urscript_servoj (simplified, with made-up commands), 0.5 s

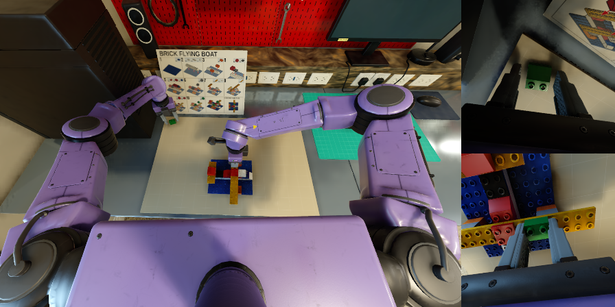R joints 95 23 66 112 63 80 -20, 384 -25 81, 0 0 -100, 100 -6 0, 30. L joints 80 26 75 40 -57 -84 -123, 652 300 32, 0 0 -100, 32 -95 0, 48. Torso joints 838. Base. Head -1 63. Camera 113 -1 683, 45 -1 -89, -2 -100 0
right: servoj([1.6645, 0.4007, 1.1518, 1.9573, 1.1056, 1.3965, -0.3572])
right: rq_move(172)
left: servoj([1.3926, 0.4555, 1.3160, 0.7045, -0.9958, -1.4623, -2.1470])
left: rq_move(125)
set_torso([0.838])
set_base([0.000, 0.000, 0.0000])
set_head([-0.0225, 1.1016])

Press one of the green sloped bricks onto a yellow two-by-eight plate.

right: servoj([1.6653, 0.3955, 1.1504, 1.9504, 1.1154, 1.4051, -0.3665])
right: rq_move(145)
left: servoj([1.3900, 0.4546, 1.3149, 0.7028, -0.9964, -1.4588, -2.1487])
left: rq_move(234)
set_base([0.000, 0.000, -0.0002])
set_head([-0.0216, 1.0999])
